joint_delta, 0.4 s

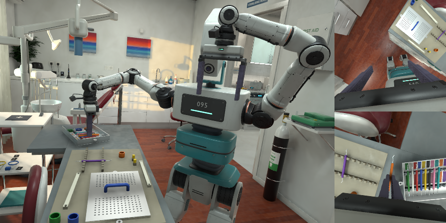R joints 52 115 -60 107 -77 80 31, 261 -571 82, 0 0 -100, -58 -82 0, 7. L joints 156 27 -103 95 -31 104 -112, 287 104 400, 0 0 -100, 0 -100 0, 128. Torso joints 367. Base. Camera 1075 347 497, -85 -48 -21, -50 86 9

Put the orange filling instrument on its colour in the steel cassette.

R532545410360529487237493 L500500500502499498501500 T501 B500500500
